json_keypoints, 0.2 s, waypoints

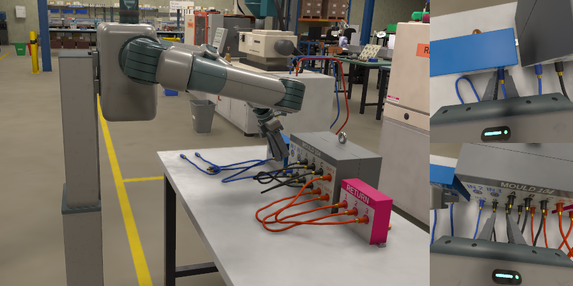R 668 61 1021, 50 0 -86, 0 -100 0, 32. L 735 265 928, 34 1 -94, 1 -100 0, 17. Base. Camera -98 -1466 1544, 28 92 -28, 96 -29 3
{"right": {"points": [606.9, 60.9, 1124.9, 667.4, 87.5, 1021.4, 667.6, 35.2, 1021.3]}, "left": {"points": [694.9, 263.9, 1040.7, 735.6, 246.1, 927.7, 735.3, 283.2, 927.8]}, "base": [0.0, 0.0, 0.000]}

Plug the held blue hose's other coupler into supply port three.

{"right": {"points": [606.6, 60.9, 1125.4, 667.3, 87.5, 1022.0, 667.5, 35.3, 1021.9]}, "left": {"points": [693.2, 262.9, 1041.2, 734.5, 252.9, 928.5, 734.4, 273.2, 928.5]}, "base": [-0.4, 0.0, 0.000]}
